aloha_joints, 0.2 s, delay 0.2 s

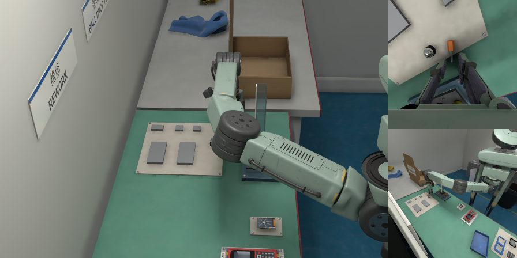R joints 26 106 98 78 72 86 -60, 476 -543 24, 0 0 -100, -68 -74 0, 26. Torso joints 570. Base. Camera 716 845 1059, -8 -81 -58, -99 13 -4
[0.457, 1.854, 1.708, 1.367, 1.265, 1.498, -1.050, 0.22, 0.570, 0.000, 0.000, 0.000]

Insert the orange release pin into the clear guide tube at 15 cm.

[0.478, 1.858, 1.704, 1.304, 1.258, 1.522, -1.012, 0.22, 0.570, 0.000, 0.000, 0.000]
